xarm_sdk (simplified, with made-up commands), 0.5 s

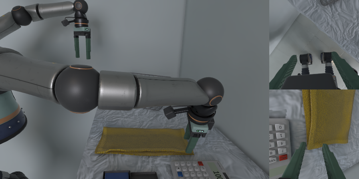R 440 -604 46, 37 29 -88, 72 51 47, 38. L 474 -5 271, 0 0 -100, 0 -100 0, 80. Camera -75 -805 361, 74 62 -26, 65 -76 3
right.set_servo_cartesian([440.0, -604.0, 46.5, 151.8, -1.1, 125.9])
right.set_gripper_position(400)
left.set_servo_cartesian([474.0, -5.0, 271.4, -180.0, 0.0, 0.1])
left.set_gripper_position(850)

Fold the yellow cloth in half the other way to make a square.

right.set_servo_cartesian([412.0, -564.6, 86.7, 161.0, -3.0, 111.9])
right.set_gripper_position(432)
left.set_servo_cartesian([474.0, -4.9, 271.5, -180.0, 0.0, 0.1])
